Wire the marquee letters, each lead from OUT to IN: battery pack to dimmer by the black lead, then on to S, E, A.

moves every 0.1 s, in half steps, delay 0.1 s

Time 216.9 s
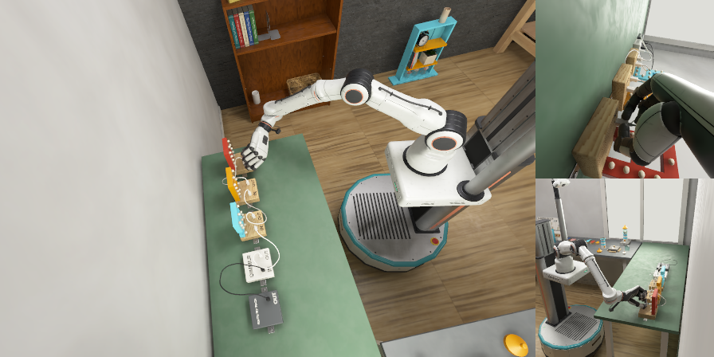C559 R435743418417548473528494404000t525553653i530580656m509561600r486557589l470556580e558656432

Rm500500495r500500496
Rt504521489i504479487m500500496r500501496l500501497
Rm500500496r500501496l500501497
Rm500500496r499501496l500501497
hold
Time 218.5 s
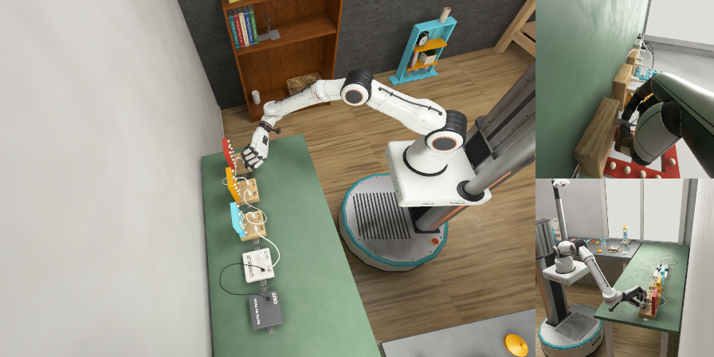C559 R435743418417549473528494404000t524553654i527580657m509563589r486560580l469559572e558656432

hold
R500498500t502511495i501489494
Rt499500500i500499500
Rt500499500i500501500
R502498498t500498500i500502500
R502498498t500498500i500502500
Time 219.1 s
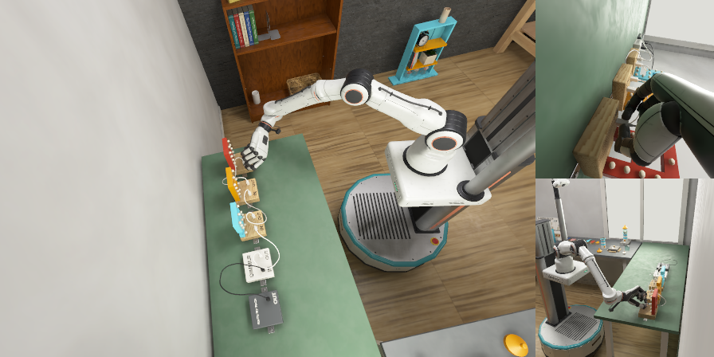C559 R435743418417548473528494404000t524551654i527582657m509563589r486560580l469559572e558656432

R504496499t500498500i500502500
R508496501t500492500i499508500m500499506r500500504l501498504
R511498504i498507499m500498510r500498505l500498505
R519494506t501495500m500498510r500496506l501497505
R525488507m499500508r500498507l501498506
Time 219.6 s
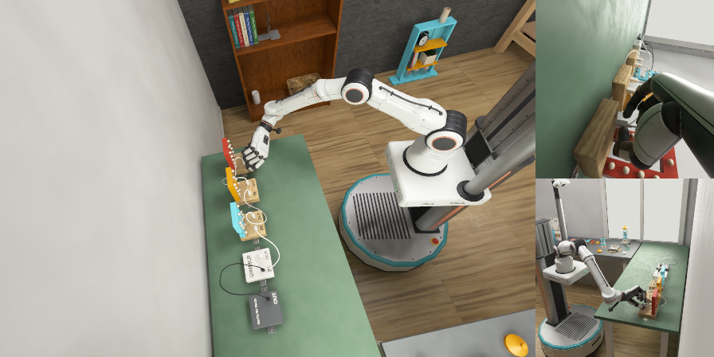C559 R437743419417548473528494404011t524543654i526590656m509562597r486558584l469557576e559654433

R535478510i499500500m499501506r500500506l501499505
R544470514r500501505l500500505
R558450519m500500502r500500503
R567434520t500497500i500503500r500500503l500500502
R568420518502498498500t499492501i499508500m500500501l501500501
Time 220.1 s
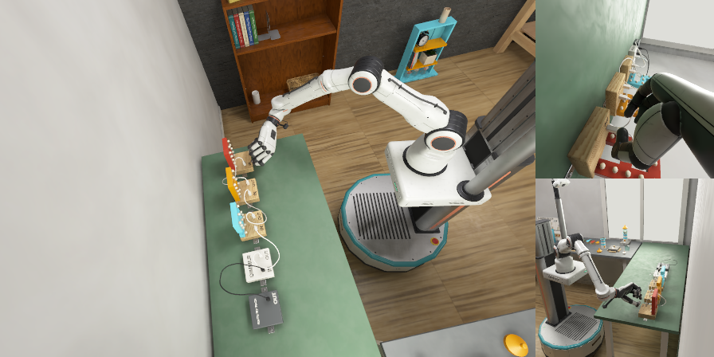C559 R449734422416548473527494404012t525542654i525591656m509562605r486557592l469555584e568639434

R561416511504498499500t497487506i497513506
R542420502506498501500t495486514i497516516
R527428497506498501500t498487519i498514520
R515442495t502491515
R511454494502500498500t501496507
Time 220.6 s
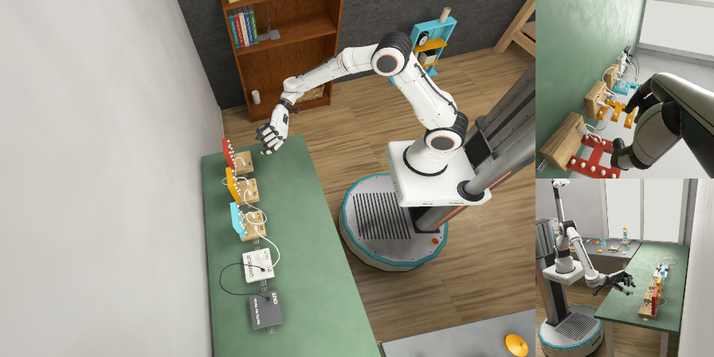C559 R461714424416548475527499404043t521523672i521613676m509562605r486557594l470555584e580623430

R509468494502500500500
R507474495t499500500
Rt500499500
Rt500499500
hold
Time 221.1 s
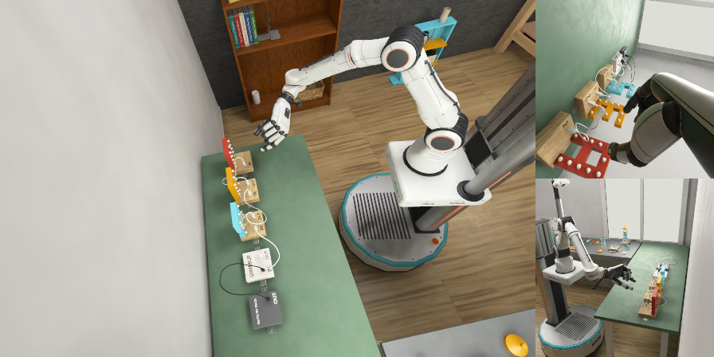C559 R462707423416549476527500404046t522520676i521613678m509562605r486557594l470555584e583620428

hold
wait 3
R502498500502500500500
hold
hold
hold
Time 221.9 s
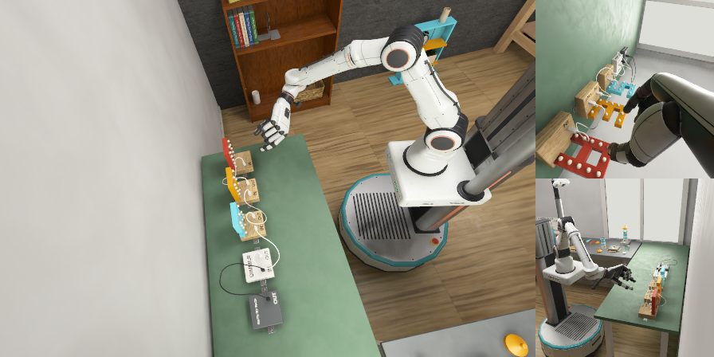C559 R462707424416549476528500404046t521520676i521613678m509562605r486557594l470555584e583620428

hold
hold
hold
hold
hold
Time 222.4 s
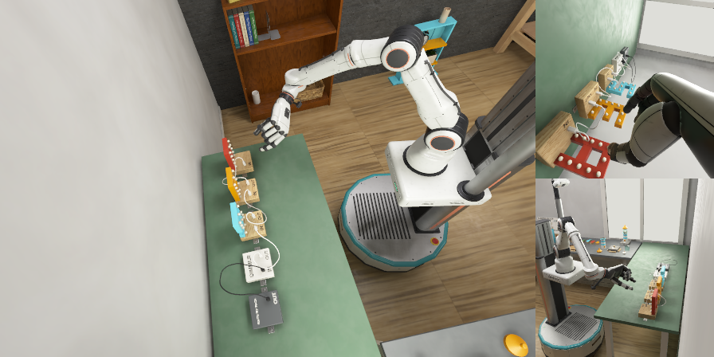C559 R462707424416549476528500404046t521520676i521613678m509562605r486557594l470555584e583620428

done
